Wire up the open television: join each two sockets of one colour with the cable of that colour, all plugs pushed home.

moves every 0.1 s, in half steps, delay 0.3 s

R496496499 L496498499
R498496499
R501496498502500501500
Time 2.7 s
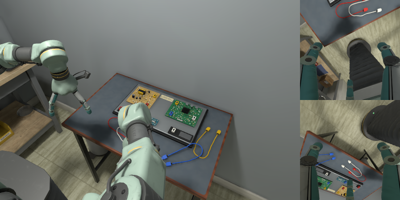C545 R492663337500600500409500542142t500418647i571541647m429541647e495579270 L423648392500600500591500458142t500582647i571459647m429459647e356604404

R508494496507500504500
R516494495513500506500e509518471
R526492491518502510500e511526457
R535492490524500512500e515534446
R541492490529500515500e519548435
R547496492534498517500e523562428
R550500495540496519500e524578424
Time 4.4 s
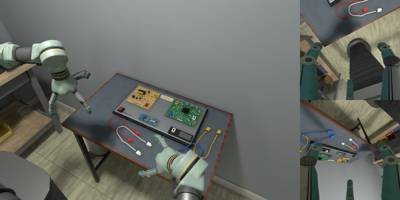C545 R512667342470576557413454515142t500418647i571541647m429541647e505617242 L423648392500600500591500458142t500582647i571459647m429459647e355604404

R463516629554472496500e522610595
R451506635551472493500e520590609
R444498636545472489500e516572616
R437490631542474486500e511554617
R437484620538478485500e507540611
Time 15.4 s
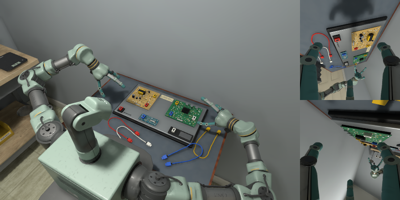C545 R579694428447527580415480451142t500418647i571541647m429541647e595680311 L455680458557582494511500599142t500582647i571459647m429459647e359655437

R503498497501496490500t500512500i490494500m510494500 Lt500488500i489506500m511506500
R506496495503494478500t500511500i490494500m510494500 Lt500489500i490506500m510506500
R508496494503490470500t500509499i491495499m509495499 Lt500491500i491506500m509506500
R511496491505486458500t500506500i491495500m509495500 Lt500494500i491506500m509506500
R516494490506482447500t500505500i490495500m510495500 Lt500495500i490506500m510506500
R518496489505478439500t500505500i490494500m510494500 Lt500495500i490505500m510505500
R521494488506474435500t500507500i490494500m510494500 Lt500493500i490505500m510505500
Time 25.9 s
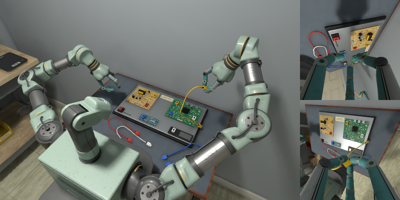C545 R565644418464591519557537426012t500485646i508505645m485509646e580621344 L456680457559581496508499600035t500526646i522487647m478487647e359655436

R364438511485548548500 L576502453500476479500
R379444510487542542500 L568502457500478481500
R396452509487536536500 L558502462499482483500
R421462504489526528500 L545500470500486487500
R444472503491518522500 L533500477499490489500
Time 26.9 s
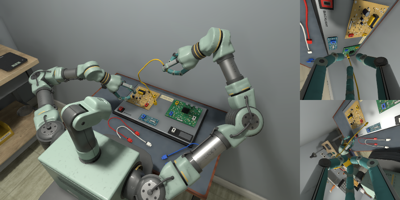C545 R522625423438572532493536407012t500485646i508505644m485509646e578625352 L477681446572569511484500599035t500526646i522487647m478487647e368660442

hold
L501498498
hold
hold
hold
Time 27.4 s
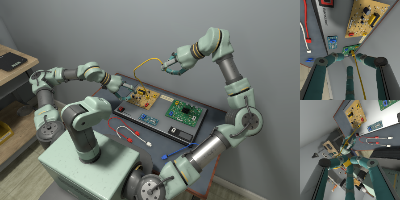C545 R521624423437571533491535407012t500485646i508505644m485509646e578625352 L478681445572568512484500599035t500526646i522487647m478487647e368660442

hold
hold
hold
hold
hold
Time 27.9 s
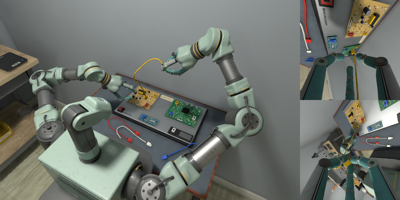C545 R521625423437571533491535407012t500485646i508505644m485509646e578625352 L478681445572568512484500599035t500526646i522487647m478487647e368660442

hold
hold
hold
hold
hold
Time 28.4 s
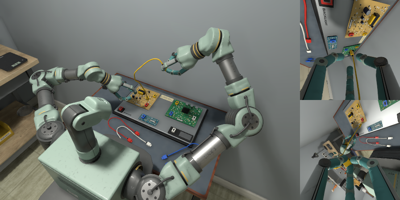C545 R521625423437571533491535407012t500485646i508505644m485509646e578625352 L478681445572568512484500599035t500526646i522487647m478487647e368660442

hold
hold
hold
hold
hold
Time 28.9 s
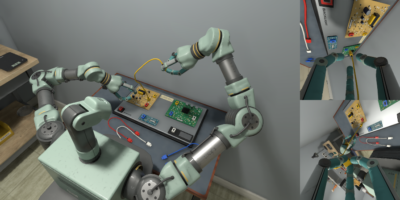C545 R521625423437571533491535407012t500485646i508505644m485509646e578625352 L478681445572568512484500599035t500526646i522487647m478487647e368660442

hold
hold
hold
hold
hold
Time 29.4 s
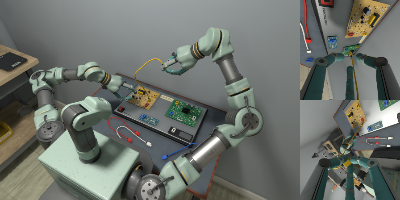C545 R521625423437571533491535407012t500485646i508505644m485509646e578625352 L478681445572568512484500599035t500526646i522487647m478487647e368660442

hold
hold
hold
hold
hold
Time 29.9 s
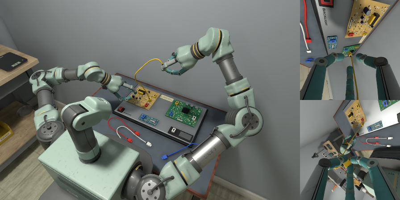C545 R521625423437571533491535407012t500485646i508505644m485509646e578625352 L478681445572568512484500599035t500526646i522487647m478487647e368660442

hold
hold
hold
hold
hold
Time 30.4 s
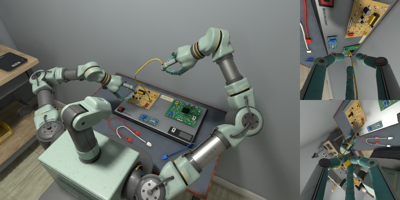C545 R521625423437571533491535407012t500485646i508505644m485509646e578625352 L478681445572568512484500599035t500526646i522487647m478487647e368660442

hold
Lt500508500i495503500m505503500
Li487508500m513508500
Li486508500m514508500
Lm511506499
Li494503499
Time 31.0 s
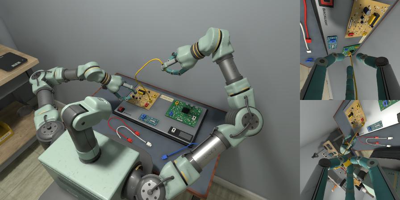C545 R521625423437571533491535407012t500485646i508505644m485509646e578625352 L478681445572568512484500599035t500529647i520488647m480488647e368660442

hold
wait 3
L508500494
L519502491502498501500
L538508487504498501500e542496520
L554514482504496501500e557496526
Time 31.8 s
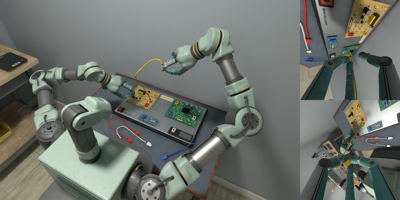C545 R521625423437571533491535407012t500485646i508505644m485509646e578625352 L478681445572568512484500599018t500534646i508495647m492495647e368660442

L570518478506496500500
L579522477
L578526479506496500500
L571528483
L559528492
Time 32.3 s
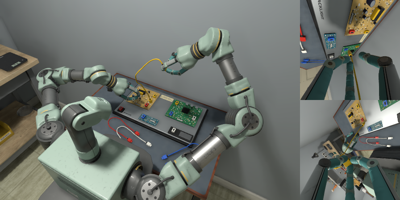C545 R521625423437571533491535407012t500485646i508505644m485509646e578625352 L487684443572568515482498598018t500534646i508495647m492495647e376659445

L547528496
L537528501
L529526503
L522518503
R499498497 L516512501
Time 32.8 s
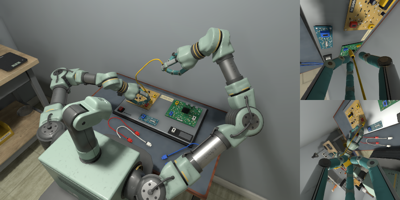C545 R521625423437571533491535407012t500485646i508505644m485509646e578625352 L499689441571568517481496598018t500534646i508495647m492495647e390662450

hold
L504502499
hold
hold
hold
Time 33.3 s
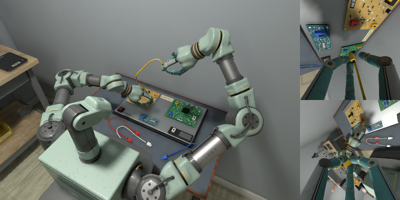C545 R521625423437571533491535407012t500485646i508505644m485509646e578625352 L503693442572568517481496598018t500534646i508495647m492495647e395665451

hold
L501498498
L503500497
hold
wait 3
Lt500480500i496502497m504502497
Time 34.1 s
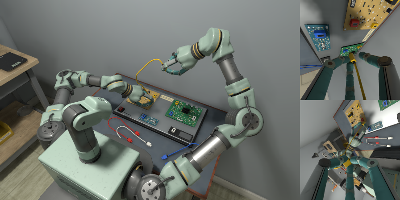C545 R521625423437571533491535407012t500485646i508505644m485509646e578625352 L504694442572568517481496598018t500534646i508495647m492495647e395665451

Lt500478500
Lt500477499
Lt500478496
Lt500473491i495505497m505505498
Lt500470487i492510495m507510496
Lt500465479i490517491m510517492
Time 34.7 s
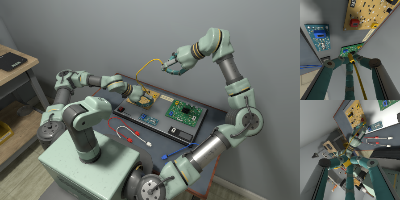C545 R521625423437571533491535407012t500485646i508505644m485509646e578625352 L504694442572568517481496598007t500517649i507494646m493494646e395665451

Lt500463471i488524487m512524488
Lt500463467i486530482m513530483
Lt500464468i486530481m514530481
hold
hold
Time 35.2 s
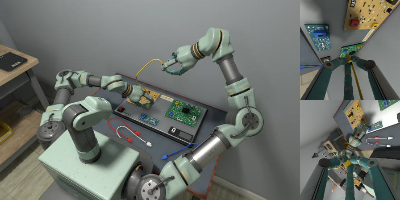C545 R521625423437571533491535407012t500485646i508505644m485509646e578625352 L504694442572568517481496598007t500510649i506489647m494489647e395665451

hold
R499506496 L496490499501504503500
R499518496502500501500 L494480498501506504500
R502538494501500503500 L487464500501510509500
R504556493503500503500 L481448500503512511500
R505578491503500505500 L473430500503518516500e493430496
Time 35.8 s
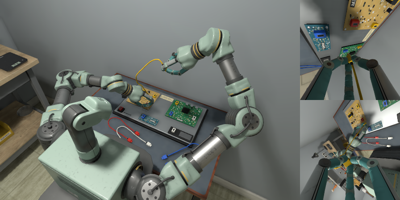C545 R521625423437571533491535407012t500485646i508505644m485509646e578625352 L504694442571568517481496598005t500512648i506492646m494492646e395665451

R507596490504500508500 L468412500504522520500
R506610487504500508500 L465398499503528524500
R506618487504500508500 L463390499502530526500
R501622490504500508500 L466386495503532524500
R496624492504500508500 L471386493501532523500
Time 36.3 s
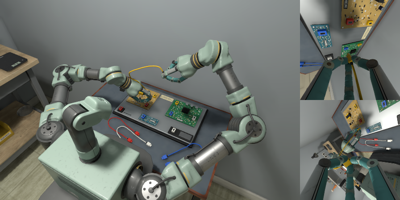C545 R522636423436569534490536407012t500485646i508505644m485509646e583635350 L500684442567573512490493599005t500512648i506492646m494492646e394655450

R488622498504500508500 L479384487501532523500
R479620502504500508500 L486384483501532523500
R470618507504500508500 L497384478501534523500
R463618511504500508500 L502384473499534523500
R460616513504500508500 L508386473498534520500
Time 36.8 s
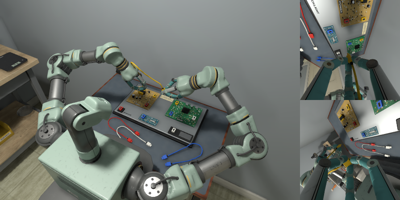C545 R522659421433565536488538408012t500485646i508505644m485509646e590653344 L494664442556583501511492599005t500512648i506492646m494492646e395638448

R458610514504500508500 L511392472498532518500
R463598511505500506500 L510402474497530516500
R467582511505500506500 L507418477498526514500
R475562507 L506436481499520510500
R480544504 L504454487499514508500
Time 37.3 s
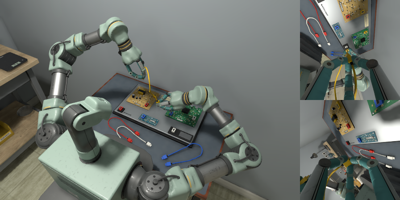C545 R516682424429560537486540409012t500485646i508505644m485509646e590668344 L494643437542590489534496594005t500512648i506492646m494492646e406620442

R487524502 L501472492
hold
hold
hold
hold
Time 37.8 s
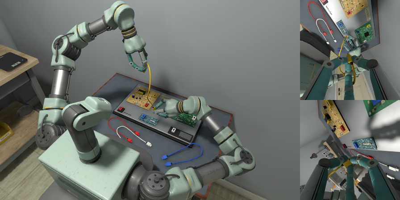C545 R511694425428558538485541410012t500485646i508505644m485509646e589677344 L495631434533593483546500589005t500512648i506492646m494492646e414610436

hold
Rt499508496m509491494 L499496497
Rt500503499m503497498
R498498499t500499500i501500500m499500500
Rt500498500i502501500m498501500
Rt500497500i504502500m497501500
Rt500496500i504503501m496501500
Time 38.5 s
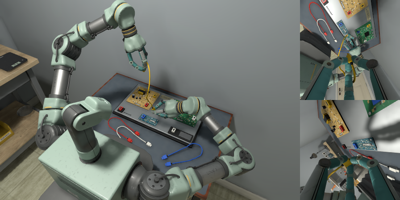C545 R511695426428558538485541410012t500485646i508505644m485509646e589677344 L495631434533593483546500589005t500512648i506492646m494492646e415609436

Rt500491500i510506502m492503500
Rt500493500i510506502m495502500
hold
Ri505503501
hold
